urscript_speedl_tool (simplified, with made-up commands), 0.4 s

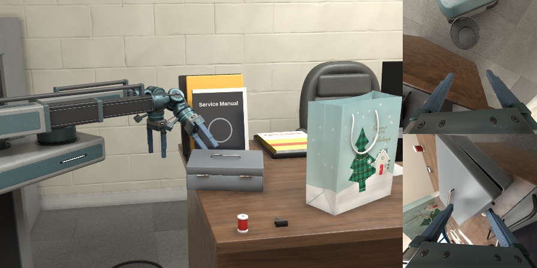R 31 461 1565, 58 68 -46, -19 65 73, 80. L -187 537 1799, 0 100 0, -65 0 76, 80. Camera 556, 0 25 97, 100 1 0

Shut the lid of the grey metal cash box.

right: speedl(in_tool([0.000, 0.010, 0.005, -0.04, 0.04, 0.01]), a=5)
right: rq_move(0)
left: speedl(in_tool([0.000, 0.000, 0.000, 0.00, 0.00, 0.00]), a=5)
left: rq_move(0)
